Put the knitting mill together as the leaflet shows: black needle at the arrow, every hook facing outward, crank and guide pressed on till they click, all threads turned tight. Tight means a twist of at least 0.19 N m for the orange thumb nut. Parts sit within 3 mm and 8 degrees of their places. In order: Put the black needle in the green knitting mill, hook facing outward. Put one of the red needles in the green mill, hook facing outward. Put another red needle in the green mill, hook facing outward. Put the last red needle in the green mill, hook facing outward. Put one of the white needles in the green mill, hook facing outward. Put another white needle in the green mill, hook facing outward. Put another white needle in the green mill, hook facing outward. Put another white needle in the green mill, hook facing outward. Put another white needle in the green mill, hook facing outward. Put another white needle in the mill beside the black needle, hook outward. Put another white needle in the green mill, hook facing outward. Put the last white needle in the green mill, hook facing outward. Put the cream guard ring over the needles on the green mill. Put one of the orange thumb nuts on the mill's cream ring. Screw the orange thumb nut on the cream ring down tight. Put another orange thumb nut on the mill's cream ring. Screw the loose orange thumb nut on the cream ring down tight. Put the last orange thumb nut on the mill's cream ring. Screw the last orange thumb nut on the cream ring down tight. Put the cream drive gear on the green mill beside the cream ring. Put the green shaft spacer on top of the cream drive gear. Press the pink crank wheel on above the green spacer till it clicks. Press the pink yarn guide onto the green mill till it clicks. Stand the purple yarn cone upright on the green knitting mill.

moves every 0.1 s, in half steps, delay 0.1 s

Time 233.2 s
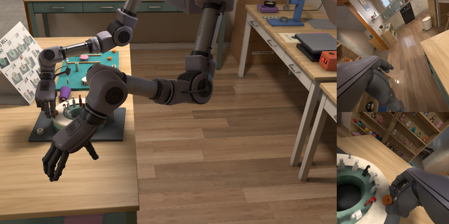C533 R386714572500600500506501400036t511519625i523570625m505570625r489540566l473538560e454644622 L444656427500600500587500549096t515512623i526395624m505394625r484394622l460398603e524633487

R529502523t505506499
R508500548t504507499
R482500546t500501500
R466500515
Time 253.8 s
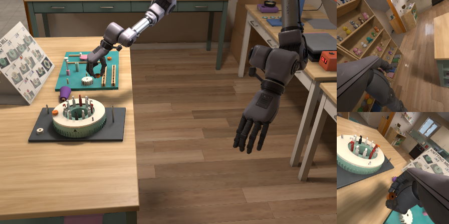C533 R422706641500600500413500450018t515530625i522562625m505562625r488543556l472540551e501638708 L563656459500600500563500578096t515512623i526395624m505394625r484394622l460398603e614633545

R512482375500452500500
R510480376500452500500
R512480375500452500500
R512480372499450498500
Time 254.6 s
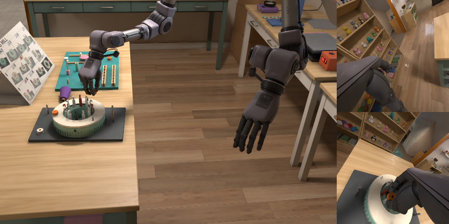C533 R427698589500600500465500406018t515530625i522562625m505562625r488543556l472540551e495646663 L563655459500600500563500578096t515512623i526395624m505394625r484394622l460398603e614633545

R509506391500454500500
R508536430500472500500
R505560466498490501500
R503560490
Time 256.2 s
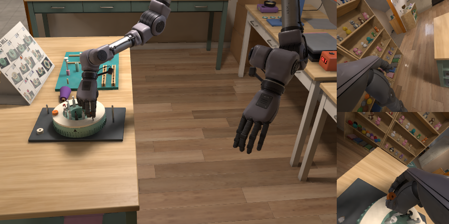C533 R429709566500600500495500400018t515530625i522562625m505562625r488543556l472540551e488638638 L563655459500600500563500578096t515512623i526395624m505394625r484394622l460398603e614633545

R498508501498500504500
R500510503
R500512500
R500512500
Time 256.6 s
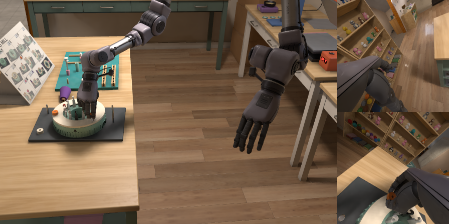C533 R429711566498600499495499400018t515530625i522562625m505562625r488543556l472540551e488638638 L563656459500600500563500578096t515512623i526395624m505394625r484394622l460398603e614633545

R500512500
R500512500
R500508500
R500504500
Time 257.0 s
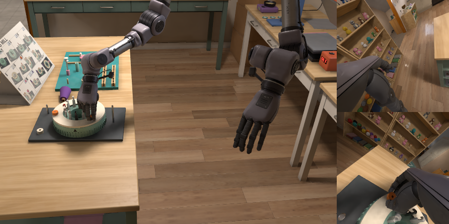C533 R429714566498600499495499400018t515530625i522562625m505562625r488543556l472540551e487637637 L563655459500600500563500578096t515512623i526395624m505394625r484394622l460398603e614633545

hold
hold
hold
R500498500500514500500t501509498i500497499m500492497
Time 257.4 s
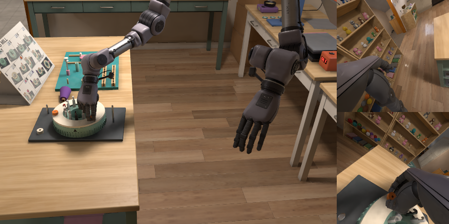C533 R429714566498600499495499400018t515530625i522562625m505563625r488543556l472540551e487637637 L563655459500600500563500578096t515512623i526395624m505394625r484394622l460398603e614633545

R499498498500530500500t501508498i500498499m500494497
R502500499500536500500t501507498i500499499
R500500497500536500500t501506499m500495498r500500501l500500501
R499500498500536500500t501505499i500499500
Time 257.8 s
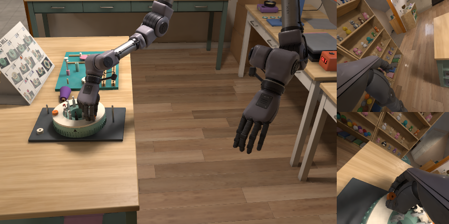C533 R429714566499600499476499403018t515529625i522562625m505563625r488543556l472540551e491639638 L563655459500600500563500578096t515512623i526395624m505394625r484394622l460398603e614633545

R499498498498536501500m500496499r500499502l500499502
R500500500501536502500i501500500r500499502
R500500500501534502500t500504499m500497499
R500500497500522500500t500501500m500499500r500501499l500501499
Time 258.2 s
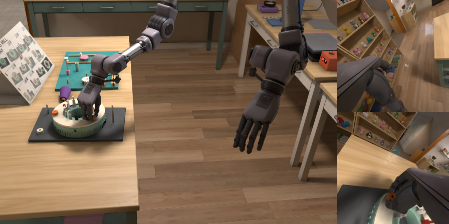C533 R428714566498600500452499412019t515529625i522563625m505563625r488542558l473539553e497642638 L563656459500600500563500578096t515512623i526395624m505394625r484394622l460398603e614633545

Rt500499500m500500499
R500500500i500501500m500500499
Rt500499500m500501500
Ri500502500m500501500
Rt500497500i500503500m500503500
Rt500494500i501506500m500506500r500499503l500499502
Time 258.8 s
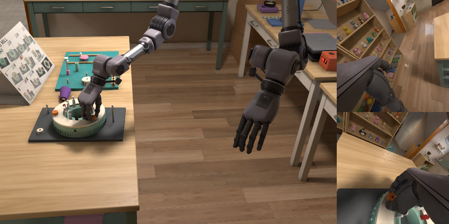C533 R428714566498600500446499416022t515527625i522564625m505564625r488543557l472540552e499642637 L563656459500600500563500578096t515512623i526395624m505394625r484394622l460398603e614633545

Rt500496499r500498506l501498505
Ri500504500r500498507l501498506
hold
Rr500499503l500500503
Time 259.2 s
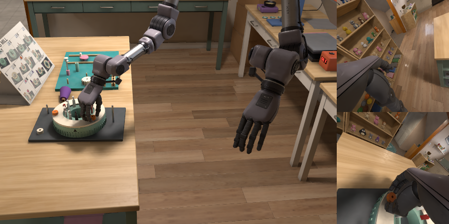C533 R428714566498600500446499416033t515523624i523570625m505570625r489541562l473538556e499642637 L563656459500600500563500578096t515512623i526395624m505394625r484394622l460398603e614633545

R504500499501500502500
R530502500504500509500l500500501
R550502503507500517500r500500501
R525504514
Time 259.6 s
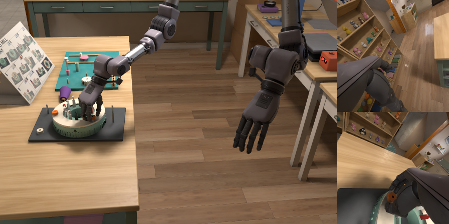C533 R430714566496600501446499416033t515523624i523571625m505570625r489540565l473538559e501643638 L562655459500600500563500578096t515512623i526395624m505394625r484394622l460398603e614633545

R479502525504500505500
R450500534
R449502532m500492498
R456504498m500493498
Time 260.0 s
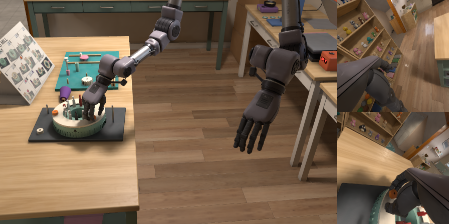C533 R430714569490599503447497415037t515523624i523575625m505575626r489540566l473538559e504644640 L563655459500600500563500578096t515512623i526395624m505394625r484394622l460398603e614633545

R462502461i499493500m500499500
R492496452
R525498467i500499500m500502500
R544502475i500501500m500501500
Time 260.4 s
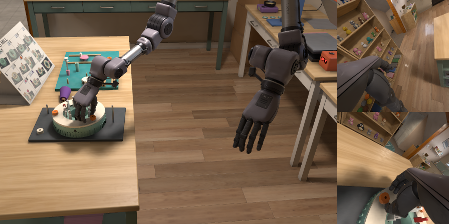C533 R423714564490599504446498416035t514520624i523570626m505570625r489540566l473538559e496640634 L562655459500600500563500578096t515512623i526395624m505394625r484394622l460398603e614633545

R545500470t504505500i500501500
R545496497t505507500
R540498540
R511504556t500501500
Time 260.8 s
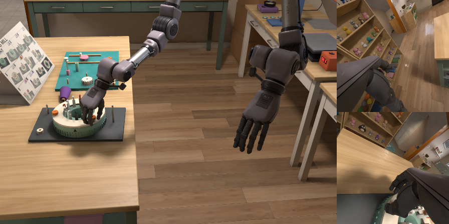C533 R432714560490599504446498416033t515522624i523571626m505571625r489540566l473538559e503641633 L563655458500600500563500578096t515512623i526395624m505394625r484394622l460398603e614633545

R472502540t499499500
R450500534
R450502534m500494499
R456504498m500495499
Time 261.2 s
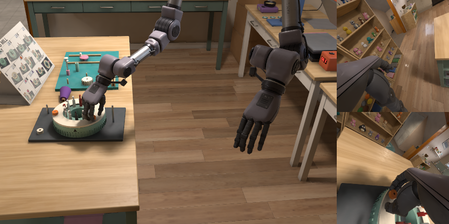C533 R429714569490599503447497415036t515523624i523574626m505574626r489540566l473538559e503644640 L563655459500600500563500578096t515512623i526395624m505394625r484394622l460398603e614633545

R462502461i499493499m500499500
R492496452
R526498468i500499500m500501500
R545502474i500501500
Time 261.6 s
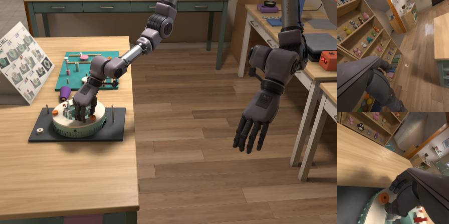C533 R423714564490599504446498416035t513521624i523570625m505570625r489540566l473538559e496639634 L562655459500600500563500578096t515512623i526395624m505394625r484394622l460398603e614633545

R547500470t504504500
R548498497t506507500
R541500539
R510504554t500501500
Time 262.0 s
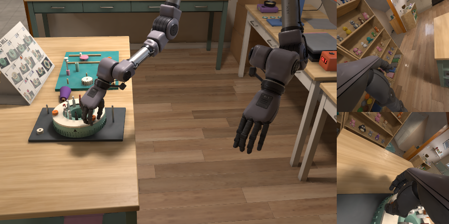C533 R432714561490599504446498416034t515522625i523571625m505571625r489540566l473538559e503642633 L563655458500600500563500578096t515512623i526395624m505394625r484394622l460398603e614633545

R472500540
R450500534
R448502534m500493499
R456502498m500494499
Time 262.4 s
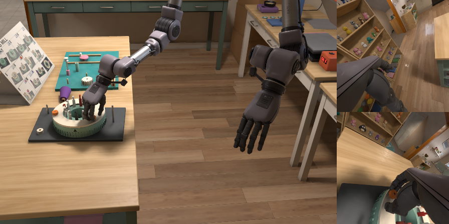C533 R430714569490599503447497415036t515523625i523574626m505575626r489540566l473538559e504644640 L563655459500600500563500578096t515512623i526395624m505394625r484394622l460398603e614633545

R462502461i499493499m500499500
R492498449
R526498468i500499500
R545502474
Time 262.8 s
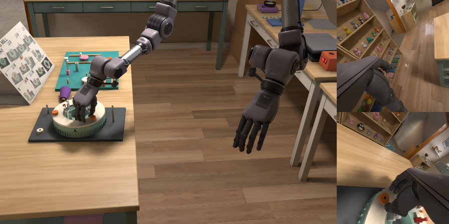C533 R423714564490599504446498416035t513521625i523570625m505570625r489540566l473538559e496639634 L562655459500600500563500578096t515512623i526395624m505394625r484394622l460398603e614633545

R547500470i500501500
R548498497t506507499
R541498539
R510504554t500501500
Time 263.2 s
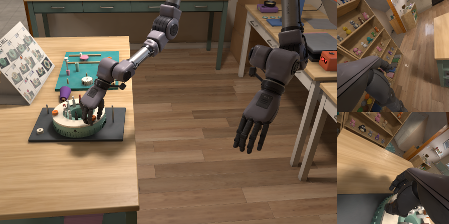C533 R432714560490599504446498416034t515522625i523571625m505570625r489540566l473538559e503642633 L563655458500600500563500578096t515512623i526395624m505394625r484394622l460398603e614633545

R471502539
R449500535
R450502534m500494498
R456502498m500494498
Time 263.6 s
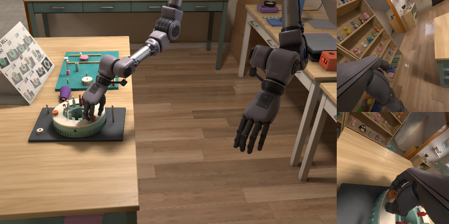C533 R430714569490599503447497415036t515523624i523574625m505574626r489540566l473538559e503644640 L563655459500600500563500578096t515512623i526395624m505394625r484394622l460398603e614633545

R463502460i499493500m500499500
R492498452
R526498468i500499500
R545502474i500501500m500501500
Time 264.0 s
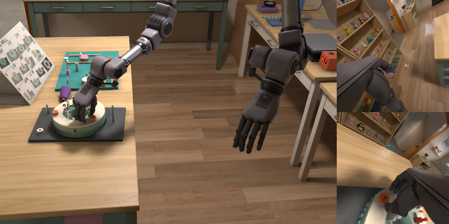C533 R423714564490599504446498416035t513521625i523570626m505570625r489540566l473538559e496639634 L562655459500600500563500578096t515512623i526395624m505394625r484394622l460398603e614633545

R549500469t505504500
R548498497t506507499
R541498539t503506499
R511504556t500501500
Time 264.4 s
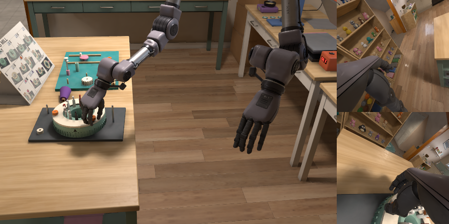C533 R432714560490599504446498416034t515522625i523571626m505571625r489540566l473538559e503641633 L563655458500600500563500578096t515512623i526395624m505394625r484394622l460398603e614633545

R474502539
R450500534t499499500
R448502534m500493499
R456504498m500494499
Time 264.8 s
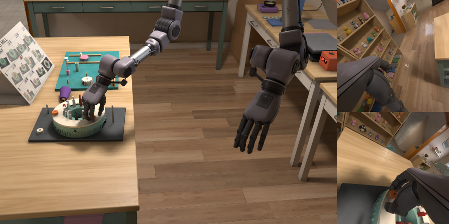C533 R430714569490599503447497415036t516523624i523574626m505575626r489540566l473538559e504644640 L563655459500600500563500578096t515512623i526395624m505394625r484394622l460398603e614633545

R462502461i499493499m500499500
R493496450
R526498468i500499500
R545502474
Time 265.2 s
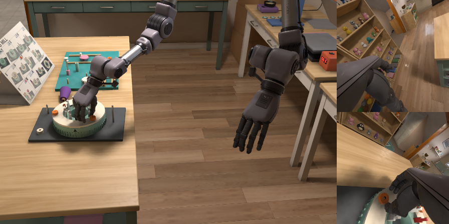C533 R423714564490599504446498416035t514521624i523570625m505570625r489540566l473538559e496639634 L562655459500600500563500578096t515512623i526395624m505394625r484394622l460398603e614633545

R542500469i500501500
R518498494t506507500
R492498533t503507500
R487502539t500502500
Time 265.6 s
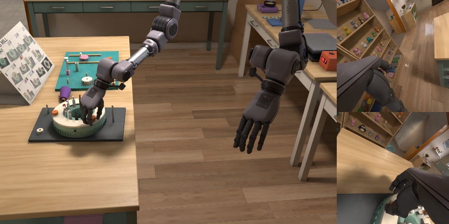C533 R430714560490599504446498416034t515522624i523571625m505570625r489540566l473538559e501641632 L563655459500600500563500578096t515512623i526395624m505394625r484394622l460398603e614633545

Rt498500500
hold
Rt500499500
Rt500499500
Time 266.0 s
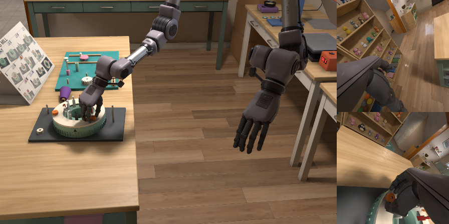C533 R428714565490599504446498416032t515524624i523571625m505570625r489540566l473538559e501642636 L563655459500600500563500578096t515512623i526395624m505394625r484394622l460398603e614633545

hold
R517500503
R544500505
R540502510
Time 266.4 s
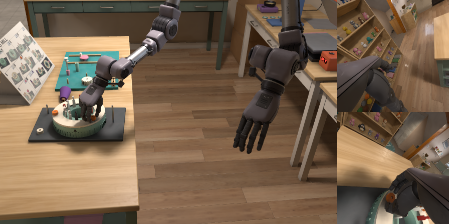C533 R429714565490599504446498416033t515523624i523571625m505570625r489540566l473538559e502643637 L563655459500600500563500578096t515512623i526395624m505394625r484394622l460398603e614633545

R498502521
R463500530m500496499
R450502537m500493498
R452502516m500491498
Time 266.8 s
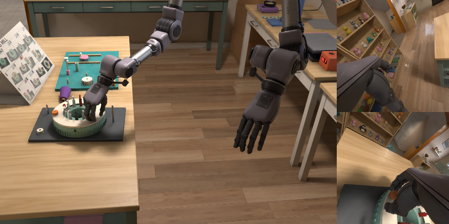C533 R431714568490599503447497415037t515523624i523571625m505577627r489540566l473538559e505645640 L563655458500600500563500578096t515512623i526395624m505394625r484394622l460398603e614633545

R453502477i499494499
R476498453i499493499m500501500
R512496459i500498500
R538502474i500501500
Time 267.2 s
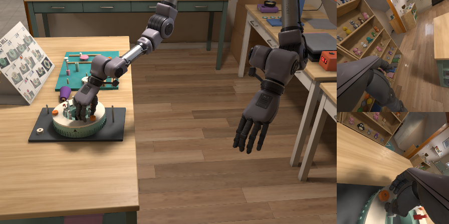C533 R423714565490599504446498416032t515523624i523570625m505569625r489540566l473538559e496640634 L562655459500600500563500578096t515512623i526395624m505394625r484394622l460398603e614633545

R546502468i500501500
R545498480t505506499i500501500
R546498518
R528502551t501503500
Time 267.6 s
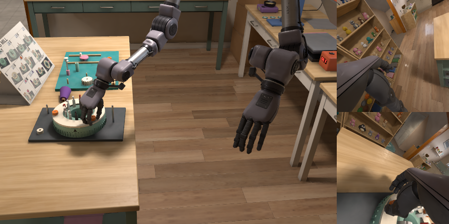C533 R431714560490599504447498416035t515521624i523571625m505571625r489540566l473538559e502641632 L563655459500600500563500578096t515512623i526395624m505394625r484394622l460398603e614633545

R490502547t500500501
R458498534m500499500
R448500538t499499500m500495499
R453502517m500493499
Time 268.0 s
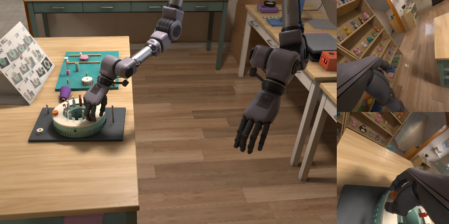C533 R431714568490599503447497415035t516523625i523571625m505576626r489540566l473538559e504644640 L563655458500600500563500578096t515512623i526395624m505394625r484394622l460398603e614633545

R455504476i499494500
R476500453i499494499m500499500
R512496459i500498500m500501500
R538502474i500500499
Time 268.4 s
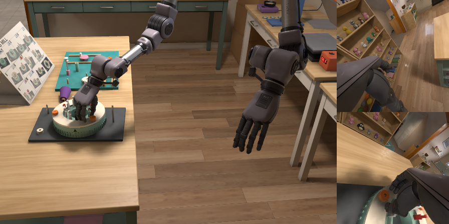C533 R422714565490599504446498416033t515523624i523571626m505570625r489540566l473538559e496640634 L562655459500600500563500578096t515512623i526395624m505394625r484394622l460398603e614633545

R546502468t503503500i500501500
R547498480t506506500
R547496520t505508499
R526502553t501503499
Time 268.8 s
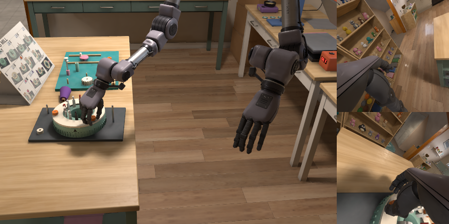C533 R431714560490599504447498416035t514521625i523571625m505571625r489540566l473538559e502641632 L563655459500600500563500578096t515512623i526395624m505394625r484394622l460398603e614633545

R490504547t499500500
R456500532
R447500539m500495499
R454502519m500493499
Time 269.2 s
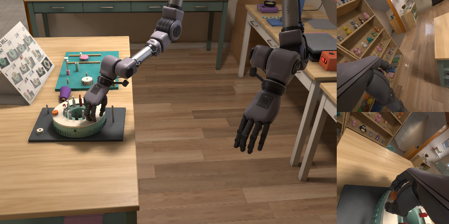C533 R431714568490599503447497415035t515523624i523571625m505576626r489540566l473538559e504644640 L563655458500600500563500578096t515512623i526395624m505394625r484394622l460398603e614633545

R458502476m500497500
R476500451i499493499m500499500
R509496458i500498500m500501500
R538502474
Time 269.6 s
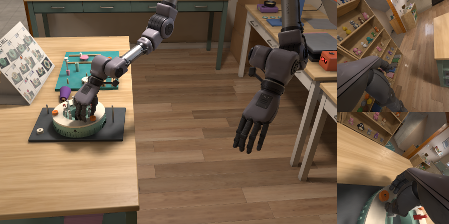C533 R423714565490599504446498416032t515523624i523571625m505570625r489540566l473538559e496640634 L562655459500600500563500578096t515512623i526395624m505394625r484394622l460398603e614633545

R548502467t504503500i500501500
R546500481t506505500i500501500
R539498523t506508499
R520502555t502503499
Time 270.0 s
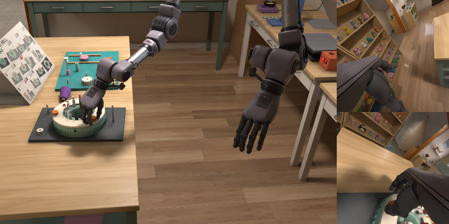C533 R431714560490599504447498416035t514521625i523570625m505571625r489540566l473538559e502641632 L563655459500600500563500578096t515512623i526395624m505394625r484394622l460398603e614633545

R493502548t499500500
R469500528
R460502530m500494499
R464502512m500493498
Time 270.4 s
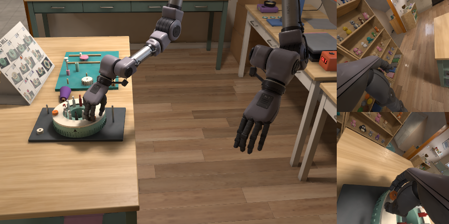C533 R431714568490599503447497415036t515523624i523571625m505576626r489540566l473538559e504644640 L563655458500600500563500578096t515512623i526395624m505394625r484394622l460398603e614633545

R462502478i500495500m500495499
R476500458i499494499m500499500
R504498462i500498500m500501501
R529500479
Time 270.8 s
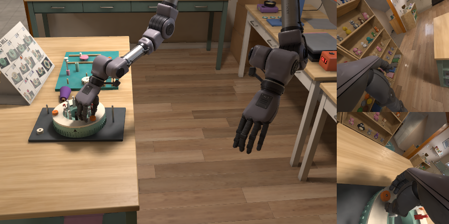C533 R424714565490599504446498416033t515522625i523571625m505569625r489540566l473538559e497640635 L562655459500600500563500578096t515512623i526395624m505394625r484394622l460398603e614633545

R537500476t503504500i500501500
R538500487t505505500m500501500
R540498520t505507499
R526502545t502504499
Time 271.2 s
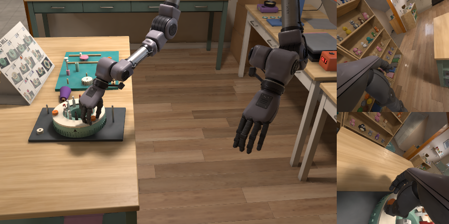C533 R430714561490599504446498416035t514520625i523571625m505570626r489540566l473538559e502641633 L563655459500600500563500578096t515512623i526395624m505394625r484394622l460398603e614633545

R497502540t499500500
R470500527t499499500m500497499
R461502531m500494498
R464502512m500493498
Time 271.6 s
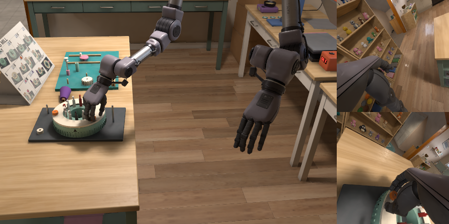C533 R431714568490599503447497415035t515523624i523571625m505576627r489540566l473538559e504644640 L563655459500600500563500578096t515512623i526395624m505394625r484394622l460398603e614633545

R463502477m500496499
R476500458i499494499m500499500
R506498464i500498500m500501500
R528502477
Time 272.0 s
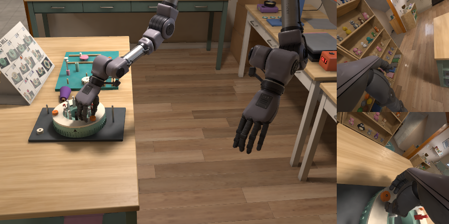C533 R424714565490599504446498416033t515522624i523571625m505569625r489540566l473538559e497640635 L562655459500600500563500578096t515512623i526395624m505394625r484394622l460398603e614633545

R534500475i500501500
R525500484t504505500
R505498514t504507500
R492500533t502506499
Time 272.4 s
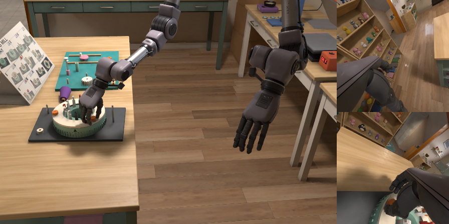C533 R429714561490599504446498416036t514520625i523571625m505571625r489540566l473538559e501641633 L563655459500600500563500578096t515512623i526395624m505394625r484394622l460398603e614633545

Rt500502500
Rt499500500
R502500499t499498500
hold
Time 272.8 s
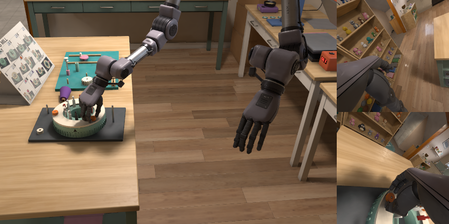C533 R428714565490599504446498416032t516524624i523571625m505571625r489540566l473538559e501642636 L563655459500600500563500578096t515512623i526395624m505394625r484394622l460398603e614633545

R512500503
R535500507
R534502512
R501502519m500499500
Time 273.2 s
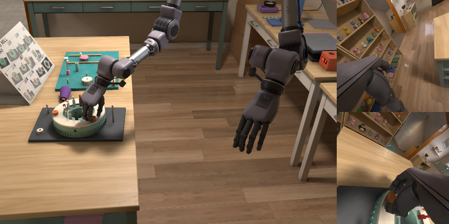C533 R431714566490599504446498416034t515523624i523571625m505572625r489540566l473538559e504644638 L563655459500600500563500578096t515512623i526395624m505394625r484394622l460398603e614633545

R473502525
R464502529m500493499
R464504512i500499500m500492499
R462504478m500494499
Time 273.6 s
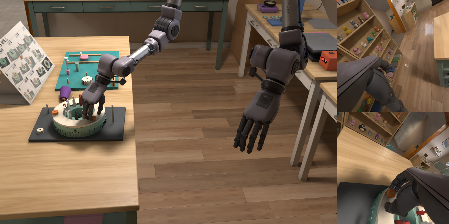C533 R429714569490599503447497416037t515523624i523575626m505573626r489540566l473538559e503644640 L563655459500600500563500578096t515512623i526395624m505394625r484394622l460398603e614633545

R475500459i499493500m500499500
R504496462i500498500m500502500
R528500477
R535500474t503504500i500501500
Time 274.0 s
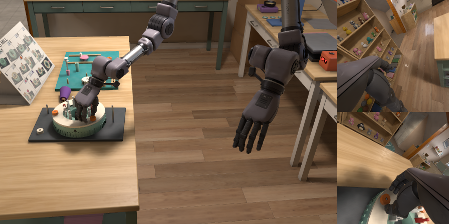C533 R424714564490599504446498416035t512519624i523570625m505569625r489540566l473538559e498640634 L562655459500600500563500578096t515512623i526395624m505394625r484394622l460398603e614633545

R538500487t505506500
R541498519t504508500
R524502547t501503500
R495502541t499500500
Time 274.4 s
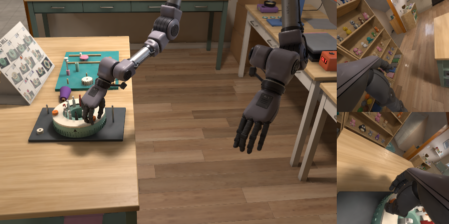C533 R432714563490599504446498416032t516523624i523571625m505571625r489540566l473538559e504643635 L563655459500600500563500578096t515512623i526395624m505394625r484394622l460398603e614633545

R469500528
R461502531t499499500m500494499
R462502513m500492499
R462502478
